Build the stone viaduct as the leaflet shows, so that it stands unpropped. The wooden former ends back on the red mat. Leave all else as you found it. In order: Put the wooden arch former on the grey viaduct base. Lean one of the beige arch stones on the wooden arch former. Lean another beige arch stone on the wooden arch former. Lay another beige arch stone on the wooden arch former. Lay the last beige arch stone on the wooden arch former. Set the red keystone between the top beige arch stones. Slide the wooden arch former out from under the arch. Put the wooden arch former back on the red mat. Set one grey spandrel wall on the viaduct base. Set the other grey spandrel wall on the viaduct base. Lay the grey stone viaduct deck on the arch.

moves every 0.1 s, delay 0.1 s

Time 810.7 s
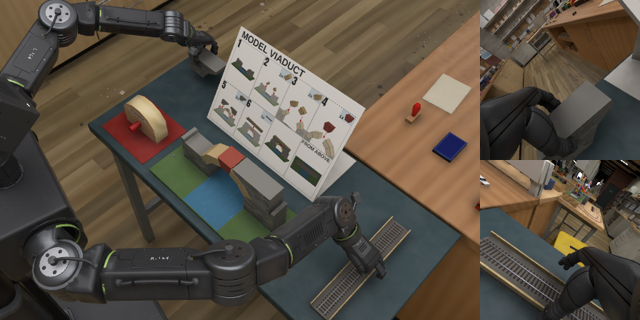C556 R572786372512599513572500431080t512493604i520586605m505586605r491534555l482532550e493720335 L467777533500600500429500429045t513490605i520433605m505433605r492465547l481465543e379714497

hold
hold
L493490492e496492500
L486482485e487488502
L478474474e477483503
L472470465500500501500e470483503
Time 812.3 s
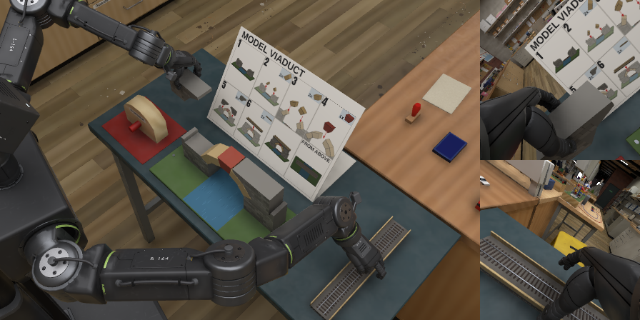C556 R572786372512599513572500431080t512493604i520586605m505586605r491534555l482532550e493721335 L459756487500600501430501429045t511490604i520433605m505432606r492464547l481465543e372697494

L517491437499500501500e544473471
L518493438t503478496m500512497e544474467
L517496441e542474462
L516499445e539480463
L512503455e532488470
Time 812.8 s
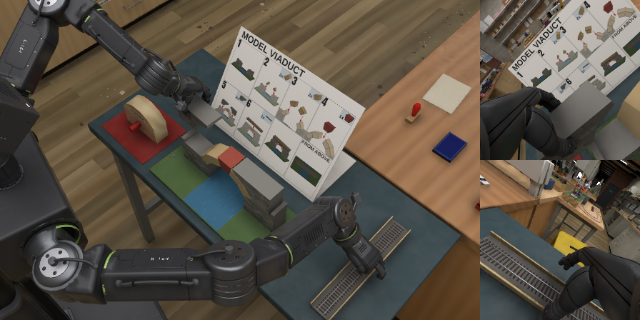C556 R572787371512599513572500431080t512493604i520586605m505586605r491534555l482532550e493721335 L468753458499600500430499429045t512490605i520433605m506433606r492464547l481465543e393685479

L508505466
L503504480
L500501491
hold
hold
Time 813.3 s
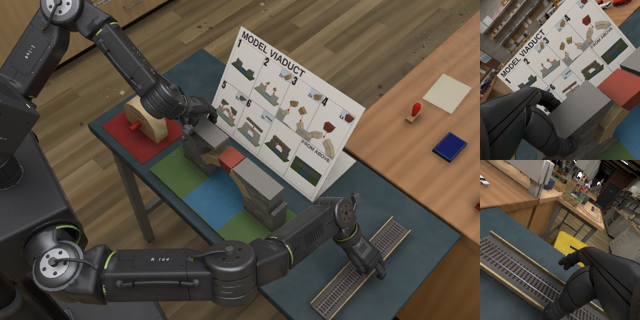C556 R572787371511599513572501431080t512493604i520586605m505586605r491534555l482532550e493720335 L472755447499600500430499429045t512490605i520433605m506433606r492464547l481465543e399684474

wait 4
L498498501
hold
hold
hold
L499501501501500500500
L499505501502499501500
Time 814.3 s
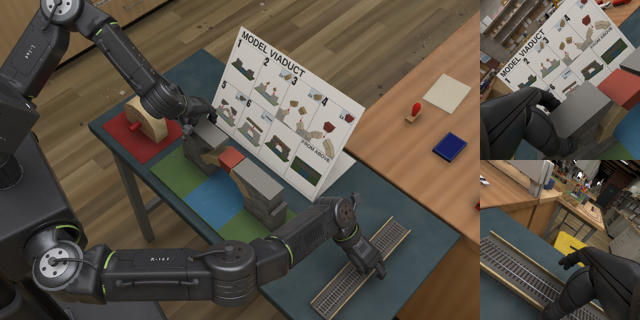C556 R572787371512599513572501431080t512493604i520586605m505586605r491534555l482532550e493720335 L472756447499600500430499429045t512490605i520433605m506433606r492464547l481465543e399684474

L499508501
L499510500
L499510500501499500500
L498510500
L498508500
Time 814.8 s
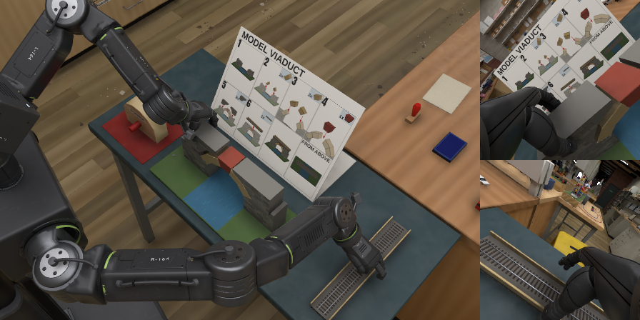C556 R572787371512599513572501431080t512493604i520586605m505586605r491534555l482532550e493720335 L472760447497600502431500428045t512490605i520433605m506433606r492464547l481465543e402686473

L498506500
hold
hold
hold
R499508499t500503500i500499500m500498500 L499500500t501483498i499508500m499509498
R499517498499501499500t500505500i500497500m500496500 Lt500494500i500503500m500503500
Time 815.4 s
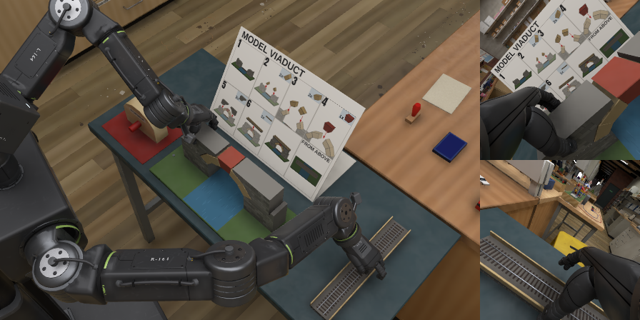C556 R572787371512598513572501431080t512493604i520586605m505586605r491534555l482532550e493721335 L472762447497600502431500428045t512490605i520433605m506433606r492464547l481465543e403687474

R499522498i500497500m500496500 Lt500501500i500499500m500499500
R499521499t500502500i500496500m500496500 Lt500501500
R499514500t500506501i500498500 Lt500501500i500498500m500498500
Rt500501500m500499500 Lt500502500i500498500m500498500
Rt500499500 L498499500t500505500i500495500m500494500r500501501l500501501
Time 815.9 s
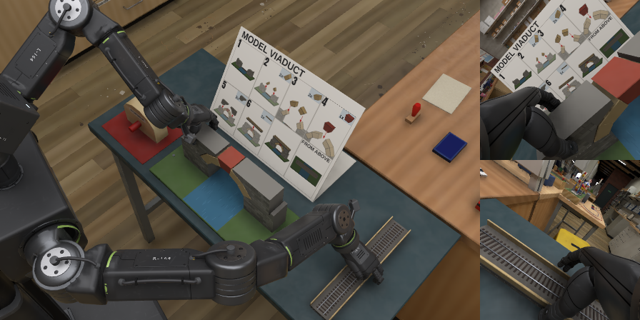C556 R573795371512599512572499430067t512501605i520580606m505580605r491534555l482532550e493725337 L472763447497600502431500428050t512493605i520431605m506431606r492464547l481465543e403687473

Lt501508500i500491500m500491500
R498499500 Lr500502505l500501502
Lt500503500r500501503l501501505
Lr500501506
hold
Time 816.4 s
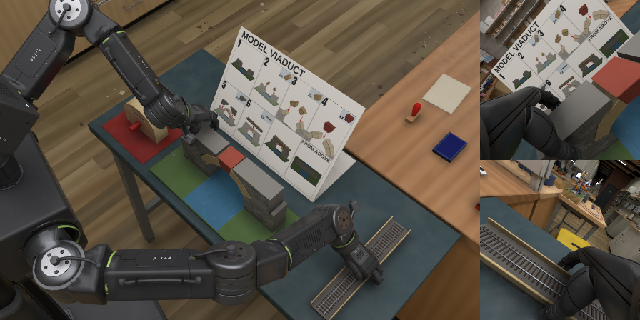C556 R573795371512599512572499430070t512498605i520581606m505580605r491534555l482532550e493725337 L472762447497600502431500428066t513500605i520422605m506421606r492466551l482466547e403687474

R497498500
Lr500500502l500500501
hold
hold
Rt500502500i500499500m500498500 L499488501l500501501e496493498
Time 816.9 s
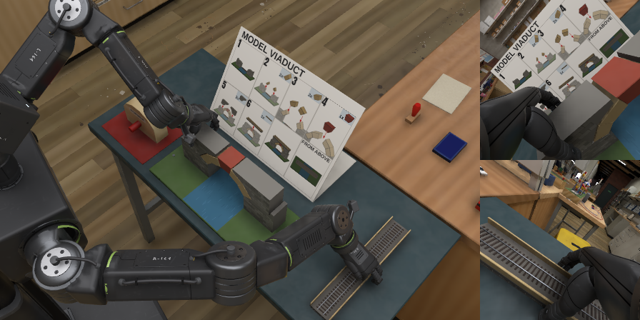C556 R572795371512599512572499430070t512498605i520581606m505580605r491534555l482532550e494725337 L472762447497600502431500428066t512500605i520421605m506421606r492466556l482467550e403687474

Rt500504500i500496500m500495500 L498478501500501500500e491485496
L495473502498505499500e483484502
Rt500503500i500497500m500495500 L490476504496511499500e475490512
Rt500503500i500497500m500495500 L481481509493518499500
Rt500503500i500497500m500495500 L471486515491524498500
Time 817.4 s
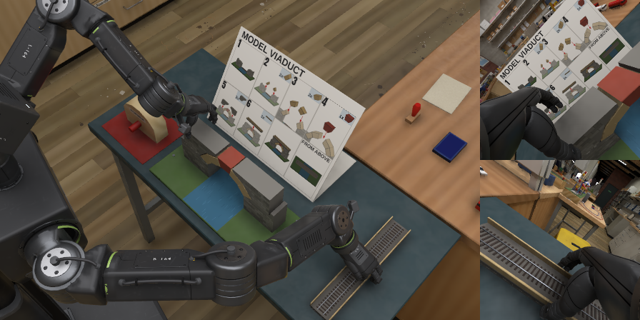C556 R572795371512599512572500430059t513503605i520576606m505573605r491534555l482532550e494725337 L469754448498600499423498436066t512500605i520421605m506421606r492466556l482468550e394682476

Rt500499500i500497500m500495500 L461490520489528498500
Ri500497500m501500500 L453492522488530497500
Ri500496500 L447495522487531497500
Rt500499500 L443496521487532497500
Ri500501500 L440499519487532497500
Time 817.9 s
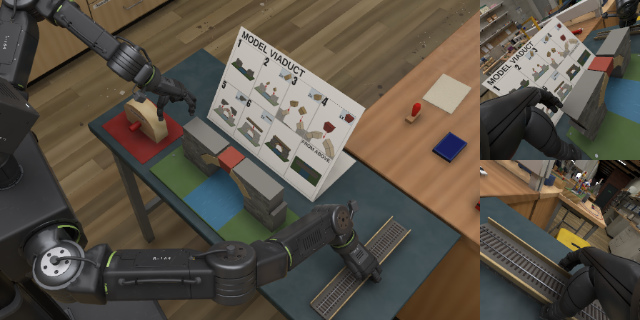C556 R572795371512599512572499430058t512502605i520572606m506572606r491534555l482532550e494725337 L450751456498598483404494475066t512500605i520421605m506421606r492466556l482468550e362694494

Rt501508500i500497500m499495499r500500499l501501499 L439500516487532498500
R499499500t501517499i500492499m499491498r500500497l501500498 L440503512487532498500
Rt501523498i499489499m499488498l501500498 L444505509488531498500
Rl501500498 L455507505489528498500
R499498500t501523498i499487499m500486498r500500498l501500498 L467508503491523499500
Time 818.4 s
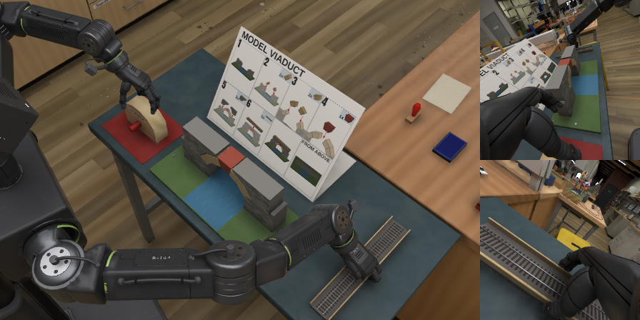C556 R572795371512599512572499430053t512505605i519571605m505571605r491534553l483533548e493725337 L426752461491594468402498520066t512500605i520421605m506421606r492466556l482468550e334715496

R499493500r500500498l500500498 L481506501494515499500
R500486500501499500500t501523497r500500498l500500498
R500479499m500488497r500500498l500500498
R499476499
R498481499t502524497i499489499r500501498l500501498 L498500499
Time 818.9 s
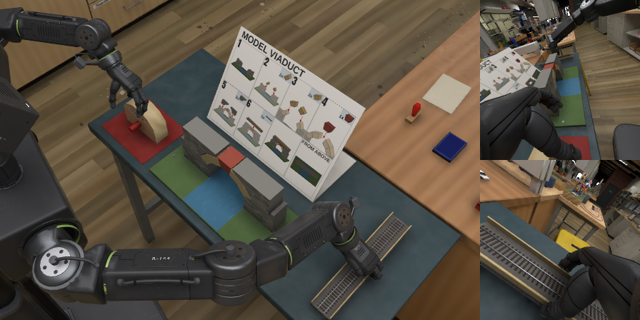C556 R572790371512598513572500431053t512504605i520570605m506570605r492534550l482533545e493722336 L421753461488593465405500532066t512500605i520421605m506421606r492466556l482468550e331718496

hold
R499495499
Rr500501499l500501499
hold
hold
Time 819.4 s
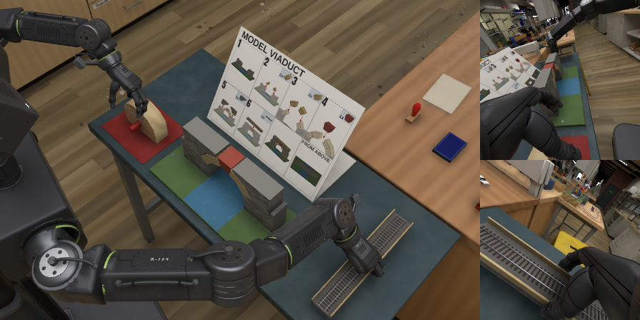C556 R572787371512598513572500431053t512505605i520570605m506570605r492535548l482534543e493721335 L421754461488593465405500532066t512500605i520421605m506421606r492466556l482468550e331718496

hold
Rr500501499l500501500
L499500499
hold
hold
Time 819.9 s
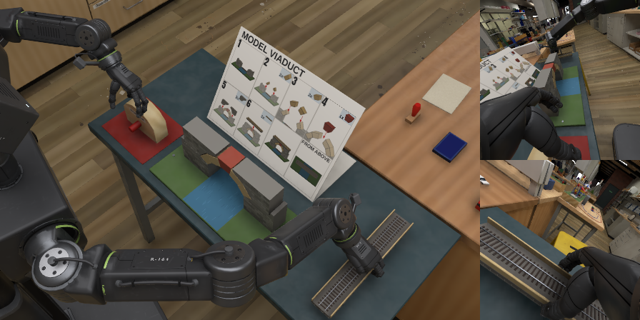C556 R572787371512598513572500431053t512505605i520570605m506570605r492536547l482535543e493721335 L421754461488593465405500532066t512500605i520421605m506421606r492466556l482468550e331718496

R499485500500495501500
R498470500500489501500 L499499499
R490455501500481501500
R478447503500474502500
R465446509500469502500
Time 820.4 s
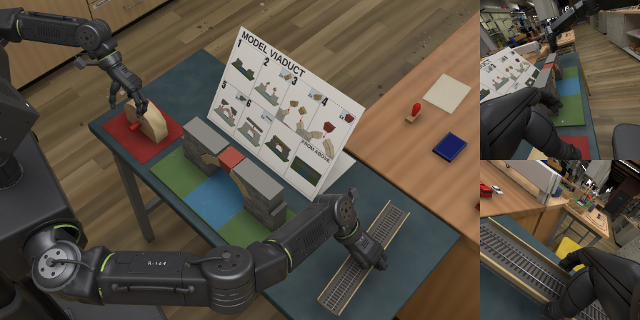C556 R570775372508599514584501446053t513505605i519570605m506570605r492536547l482535543e492714326 L421754461488593465405500532066t512500605i520421605m506421606r492466556l482468550e332718496

R456449514500467503500
R450456521500467503500
R447461527500468503500e488484474
R445467532500470503500e490485483
R444471536500471503500e493487491
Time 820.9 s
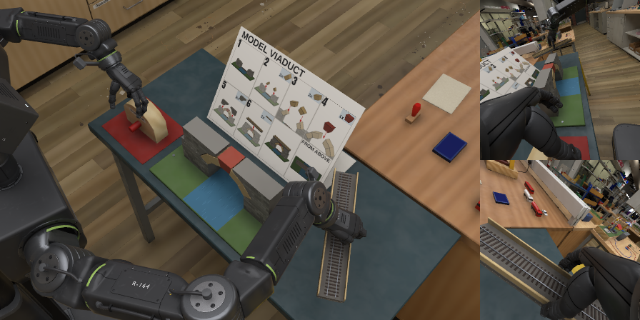C556 R549757381498599515599503489053t513505605i519570605m506570605r492536547l482535543e487706311 L421754461488593465405500532066t512500605i520421605m506421606r492466556l482468550e332718496

R444475539500473503500e496488499
R445478542500474503500e498489504
R446482544500475502500e501489512
R447485546500475502500e502489517
R447487548500476503500e503488522
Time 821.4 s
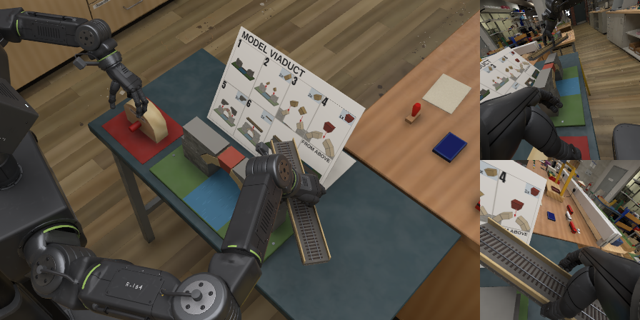C556 R526749398490599512596506526053t513505605i519570605m506570605r492536547l482535543e486701313 L421754461488593465405500532066t512500605i520421605m506421606r492466556l482468550e332718496

R447489549500477503500
R448492550500478503500
R448496550500478502500
R450500549500478502500
R453504546500479502500e504496537
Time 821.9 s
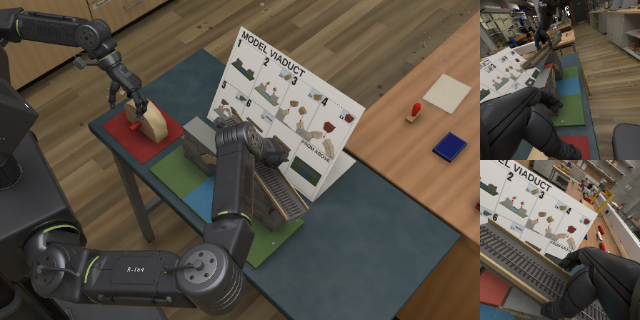C556 R505746419484599507582509556053t513505605i519570605m506570605r492536547l482535543e487697326 L421754461488593465405500532066t512500605i520421605m506421606r492466556l482468550e332718496

R460509536501482502500t500524498i500489499e503499531
R469510526501485502500
R480508514
hold
R496501501
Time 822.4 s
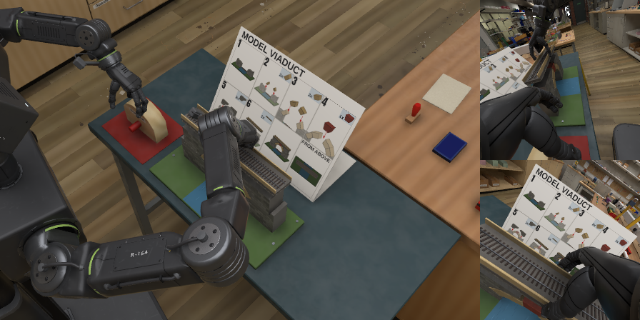C556 R493750429481598504570510571053t511505605i520570605m506570605r492536547l482535543e488697335 L421754461488593465405500532066t512500605i520421605m506421606r492466556l482468550e332718496

hold
Rt502524497
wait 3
R500499498
R501499498500499500500t503524498
hold
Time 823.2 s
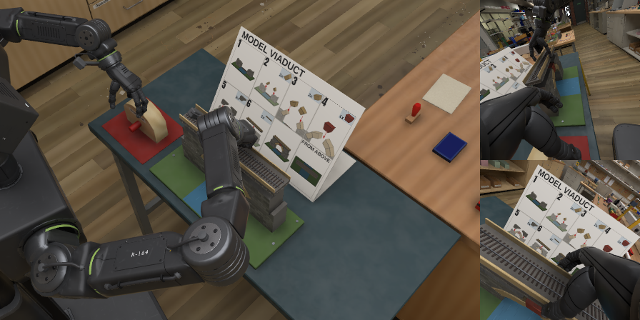C556 R492750429481598504570510571053t512505605i520570605m506570605r492536547l482535543e488697335 L421754461488593465405500532066t512500605i520421605m506421606r492466556l482468550e332718496

hold
hold
R498504499499501501500
R498510499499501502500
R498513499
